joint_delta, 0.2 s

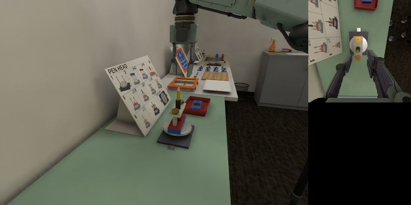R joints -42 119 75 85 61 105 54, 720 -63 1061, 0 0 -100, -97 25 0, 39. Torso joints 590. Camera 761 541 1186, 9 -92 -38, -100 -9 -2

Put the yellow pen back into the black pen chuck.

R512509447518482536441540
